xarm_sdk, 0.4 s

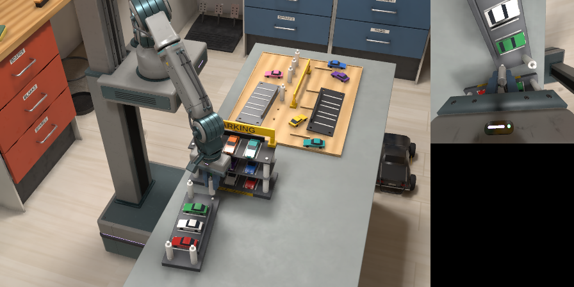R 408 -428 912, -1 0 -100, -99 16 1, 17. Base. Camera 800 -1412 2041, -26 69 -67, 95 32 -4
arm.set_servo_cartesian([407.8, -427.9, 911.8, 179.7, 0.1, -99.1])
arm.set_gripper_position(131)
base.move(0.0, 0.0, 0.0)

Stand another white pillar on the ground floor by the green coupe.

arm.set_servo_cartesian([407.3, -426.4, 893.3, 180.0, -0.5, -99.1])
arm.set_gripper_position(0)
base.move(0.0, -0.1, 0.0)
